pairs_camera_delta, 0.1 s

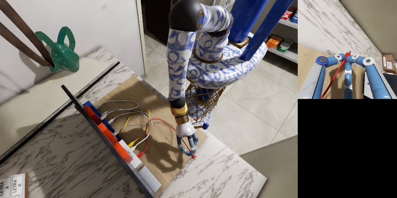R 195 245 642, 28 96 7, -78 27 -56, 5, tips 0 -15 146, 5 3 141, -9 8 145. Base. Camera 772, -6 -52 -85

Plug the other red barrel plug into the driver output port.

position x=-26 y=+10 z=-4 rotation rx=-0.6 ry=+6.6 rz=+6.7 grip=-5 thumb thumb_x=+0 thumb_y=+14 thumb_z=-8 index index_x=-6 index_y=-5 index_z=-5 middle middle_x=+10 middle_y=-14 middle_z=-8 | base forward=+0 left=+0 turn_left=+0.0
